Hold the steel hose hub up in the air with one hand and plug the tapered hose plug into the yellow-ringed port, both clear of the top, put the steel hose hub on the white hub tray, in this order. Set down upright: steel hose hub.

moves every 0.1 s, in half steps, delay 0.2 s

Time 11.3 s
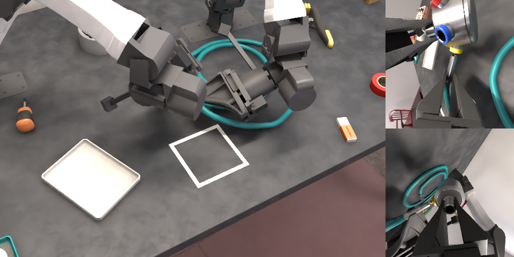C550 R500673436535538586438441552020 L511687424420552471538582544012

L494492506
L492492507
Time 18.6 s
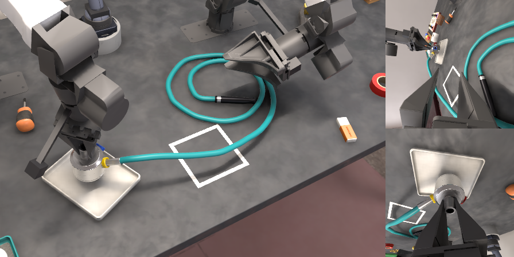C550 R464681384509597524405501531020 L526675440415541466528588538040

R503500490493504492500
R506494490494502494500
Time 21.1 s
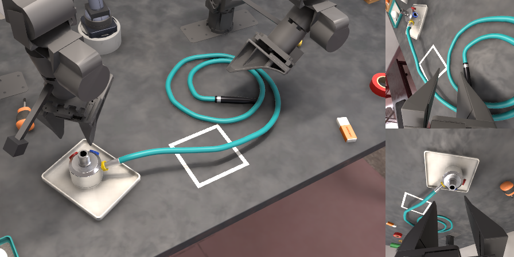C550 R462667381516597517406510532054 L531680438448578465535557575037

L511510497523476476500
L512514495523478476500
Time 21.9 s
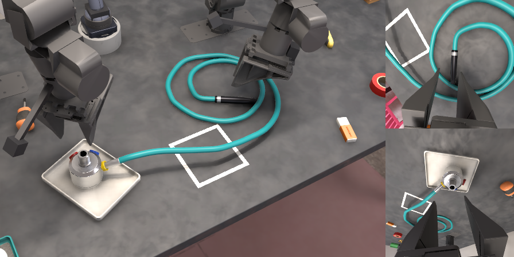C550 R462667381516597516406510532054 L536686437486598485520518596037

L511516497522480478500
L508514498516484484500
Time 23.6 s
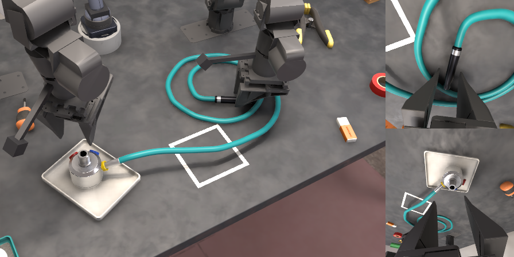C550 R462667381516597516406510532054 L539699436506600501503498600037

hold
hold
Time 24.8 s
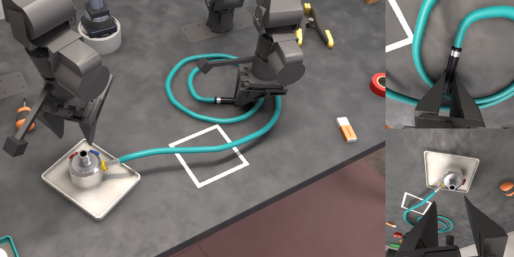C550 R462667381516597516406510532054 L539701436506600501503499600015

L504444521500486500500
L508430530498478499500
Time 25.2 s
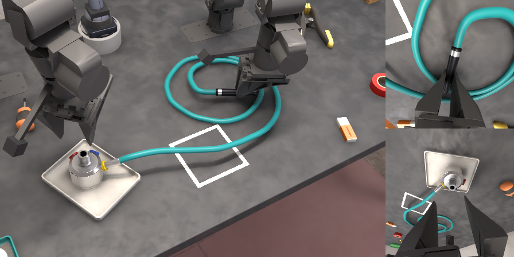C550 R462667381516597516406510532054 L539694439506600502497498600015

L506534550501468503500
L503552539502476504500
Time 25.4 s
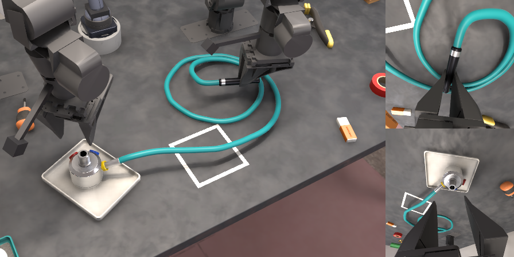C550 R462667381516597516406510532054 L541691443507600501486500599015

L499546525503486502500
L498532515503494502500
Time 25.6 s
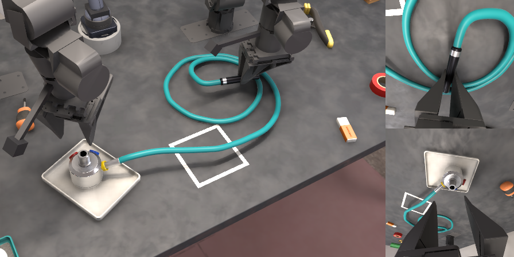C550 R462667381516597516406510532054 L542695447506600502476500597015

L498518511
L497514510503500502522
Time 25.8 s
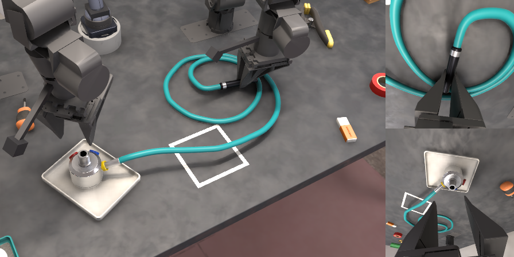C550 R462667381516597516406510532054 L542699449506600502472499596015

hold
hold
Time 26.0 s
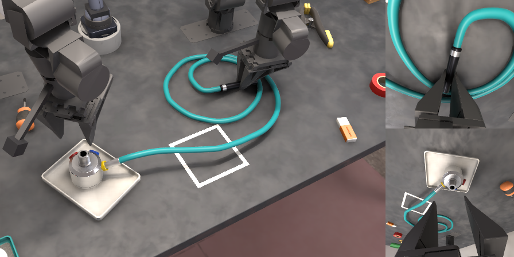C550 R462667381516597516406510532054 L542700449505600502471500596015

hold
L499500506
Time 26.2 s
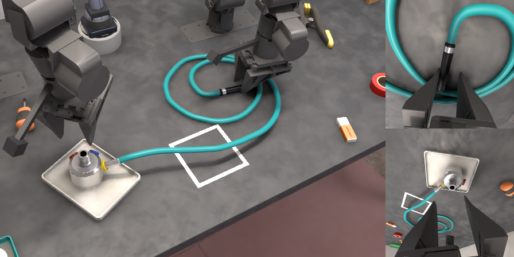C550 R462667381516597516406510532054 L542701449505600503472499596037

L500486507
L500466507
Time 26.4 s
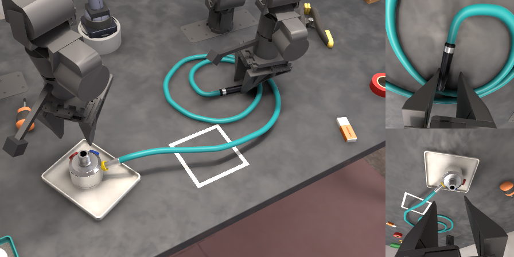C550 R462667381516597516406510532054 L542701449505600503471499596037

L499444502
L497432501
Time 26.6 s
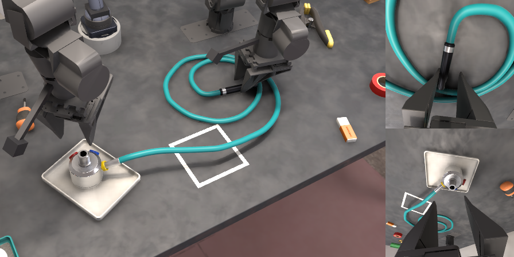C550 R462667381516597516406510532054 L542699450505600504471498596037

L497428501
L499432502
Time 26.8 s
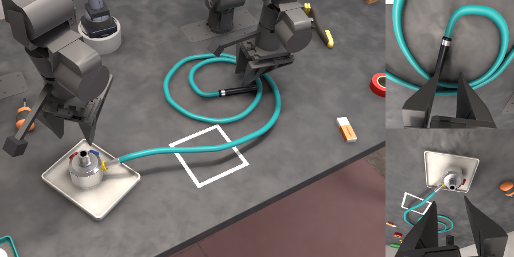C550 R462667381516597516406510532054 L542694450505600504472498596037

L499454502
L497480501
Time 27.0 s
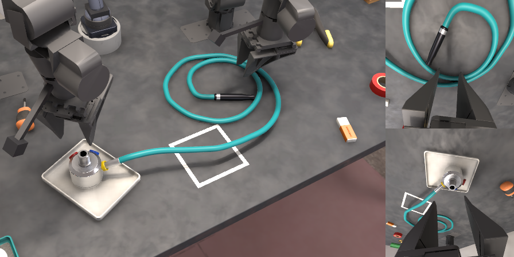C550 R462667381516597516406510532054 L541687450505600504472498596037

hold
hold
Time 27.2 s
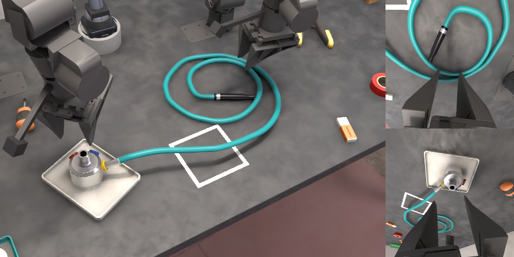C550 R462667381516597516406510532054 L541683450505600504472498596037

L498506492498504499500
L496518484498510499500
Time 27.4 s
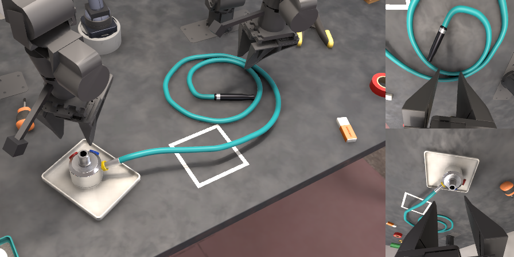C550 R462667381516597516406510532054 L541683451505600504472497596037

L494530475500518500500
L492540470502524501500
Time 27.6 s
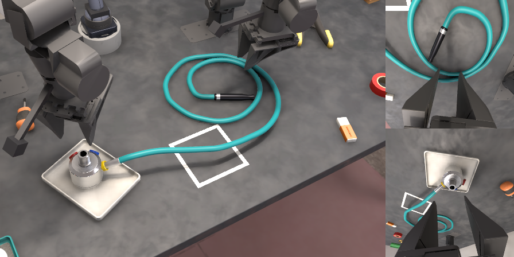C550 R462667381516597516406510532054 L541684449505600503473498596037

L493544464500528500500
L494544462498528499500
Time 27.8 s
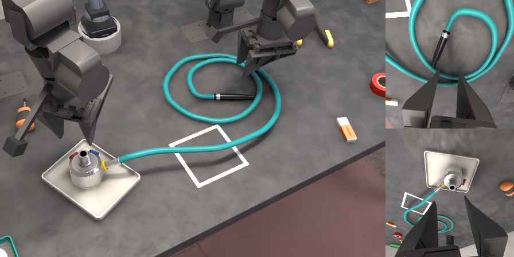C550 R462667381516597516406510532054 L540687447505600503480498598037

L493542468500522500500
L493538480502516501500
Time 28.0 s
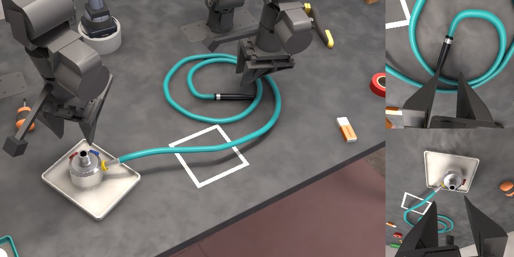C550 R462667381516597516406510532054 L540691443505600502489499599037

L497534489500510500500
L498532496
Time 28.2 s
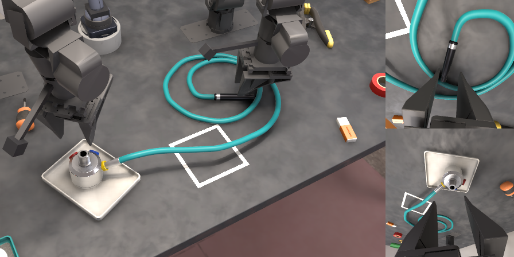C550 R462667381516597516406510532054 L539695440505600502496498600037

L497526501
L498520503
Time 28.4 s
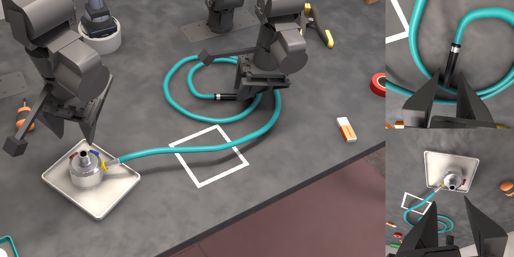C550 R462667381516597516406510532054 L539698439506600501499499600037

hold
hold
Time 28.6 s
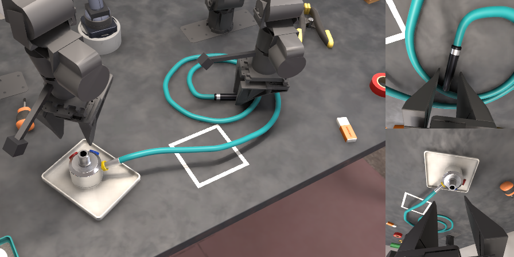C550 R462667381516597516406510532054 L539700439506600501499499600037

L497504501503500499473
hold
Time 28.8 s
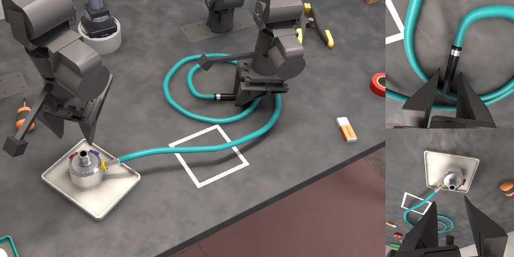C550 R462667381516597516406510532054 L539701439506600501499499600037

hold
hold
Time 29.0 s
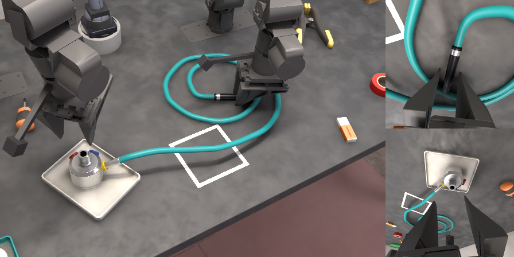C550 R462667381516597516406510532054 L539701439506600501499499600024

hold
L499504506502502501493
hold
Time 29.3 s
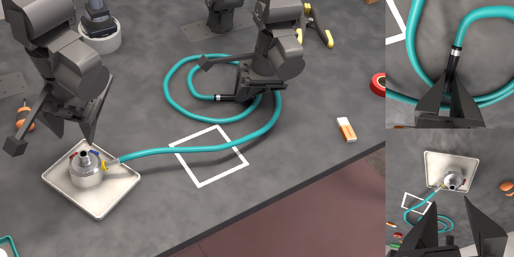C550 R462667381516597516406510532054 L539701439506600501499499600015

hold
L496494507
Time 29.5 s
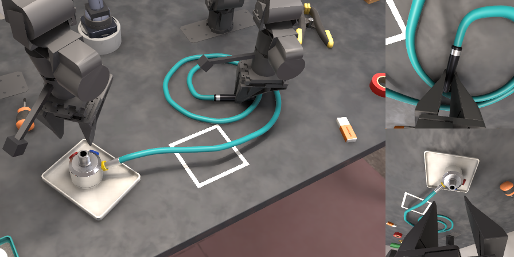C550 R462667381516597516406510532054 L539701439506600500499500600015

L498484508
L503474506503498499500
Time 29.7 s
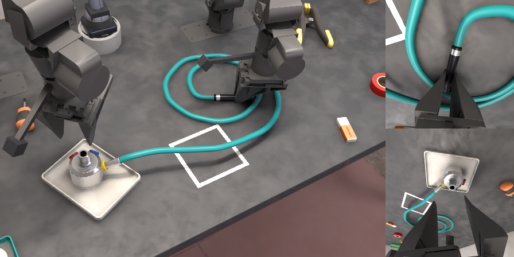C550 R462667381516597516406510532054 L539701439506600500499500600015

L508468507501496498500
L518476520499492497500
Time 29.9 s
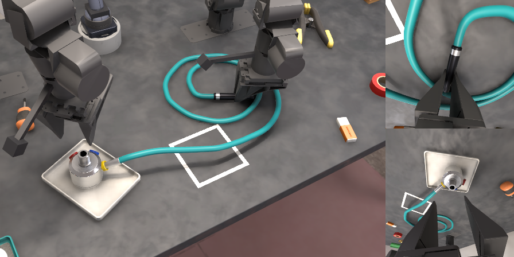C550 R462667381516597516406510532054 L539700440506600502499498600015

L528490535499490497500
L536500546501486498500
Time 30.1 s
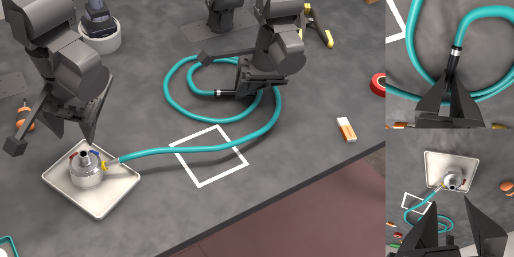C550 R462667381516597516406510532054 L539697440506600502498498600015

L540502551502486497500
L542502550502486497500
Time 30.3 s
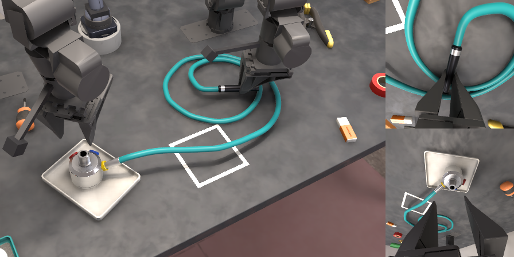C550 R462667381516597516406510532054 L542696443507600502494499600015

L545500550500486496500
L540500547502488497500
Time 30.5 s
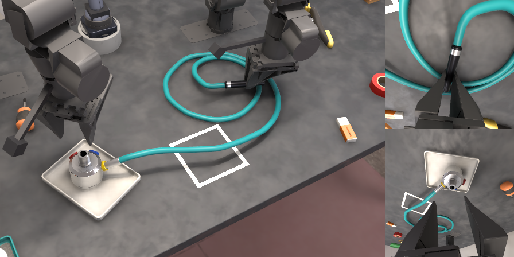C550 R462667381516597516406510532054 L546696447508600502489499599015

L531498541502490497500
L515498525504492498500
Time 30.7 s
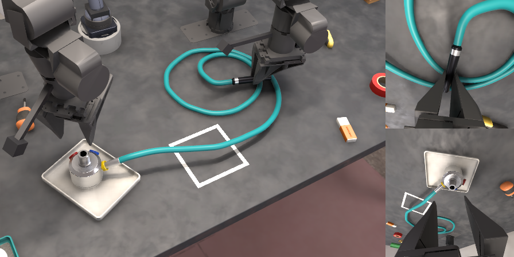C550 R462667381516597516406510532054 L551696451509600502483500599015

L499500509504496498500
L483500493505498496500
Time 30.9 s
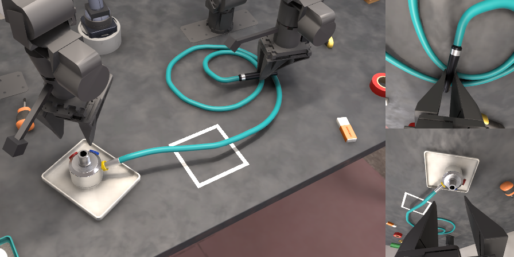C550 R462667381516597516406510532054 L554696455510599503479500598015

L472502481506500494500
L468504475504502493500
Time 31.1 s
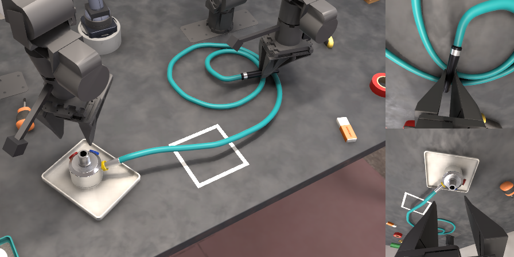C550 R462667381516597516406510532054 L554696455511599503477499597015

L473508475501500494500
L482512483502500497500
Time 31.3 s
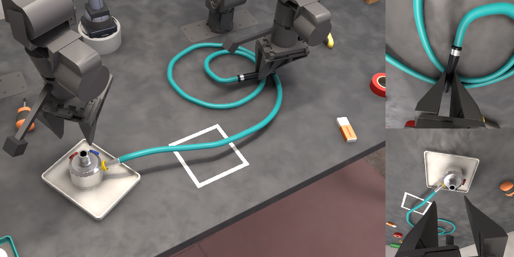C550 R462667381516597516406510532054 L552696453512599504477499597015

L489516491
L495514497
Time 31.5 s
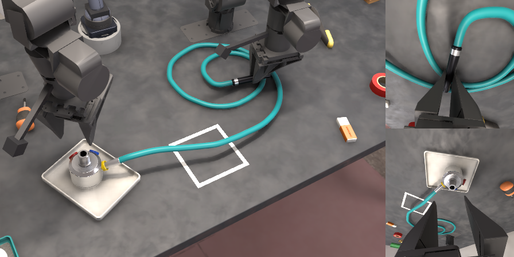C550 R462667381516597516406510532054 L549697451515599505477499597015

L498510499501500498500
hold
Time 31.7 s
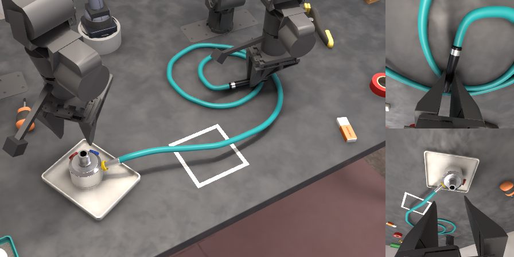C550 R462667381516597516406510532054 L548699450515599505478498597015

hold
L500506500500500500514
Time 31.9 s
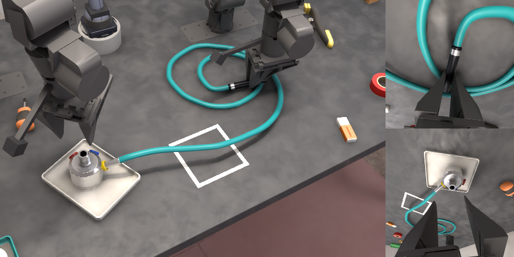C550 R462667381516597516406510532054 L547699450515599506478498597015

hold
hold
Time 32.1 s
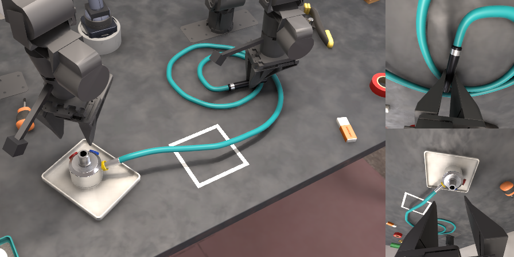C550 R462667381516597516406510532054 L547699450516599506478498597015

hold
L499502497
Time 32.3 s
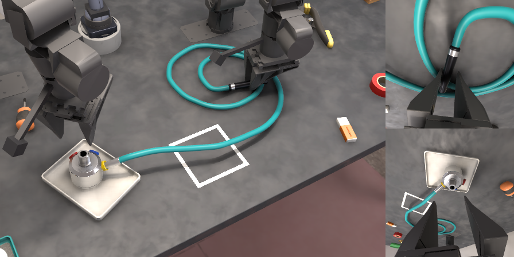C550 R462667381516597516406510532054 L547699450515599506478498597029

L501488498
L503468499
L501446498
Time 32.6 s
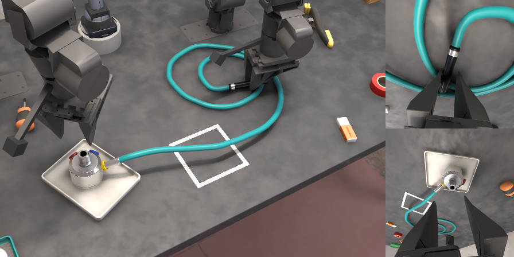C550 R462667381516597516406510532054 L547699450515599506478498597029

L501430498
L502426501
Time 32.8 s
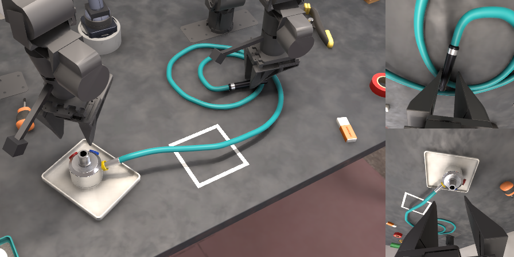C550 R462667381516597516406510532054 L547697450515599507477497597029

L499434502
L499458502
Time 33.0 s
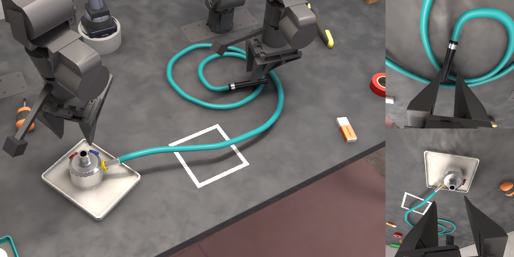C550 R462667381516597516406510532054 L548691450515599506477498597029

L502482501
hold
